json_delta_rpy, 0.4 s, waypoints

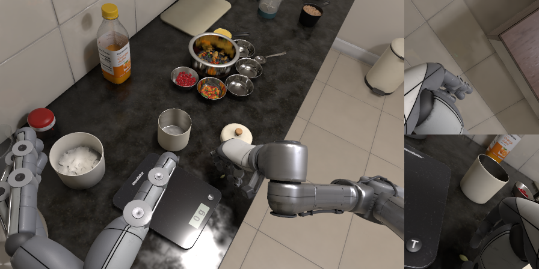R 474 -371 21, -2 -1 -100, 93 -36 -1, 10, tips 17 32 122, 18 70 124, 7 47 80, -11 43 72. L 544 -62 481, 43 -90 3, -90 -43 5, 104, tips 9 10 133, 25 -112 135, 7 -113 135, -11 -113 131. Camera 424 32 726, 18 -55 -81, -86 -49 14

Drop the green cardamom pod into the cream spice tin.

{"right": {"position": {"x": 0.5, "y": 0.1, "z": -18.7}, "rotation": {"roll": 0.0, "pitch": -0.4, "yaw": 0.1}, "thumb": {"thumb_x": -0.2, "thumb_y": -0.2, "thumb_z": 0.0}, "index": {"index_x": 0.0, "index_y": 0.4, "index_z": -0.7}, "middle": {"middle_x": 0.0, "middle_y": 0.1, "middle_z": 0.0}, "ring": {"ring_x": 0.0, "ring_y": 0.0, "ring_z": 0.1}}, "left": {"position": {"x": 0.2, "y": 0.1, "z": -0.1}, "rotation": {"roll": 0.0, "pitch": -0.1, "yaw": 0.0}}}
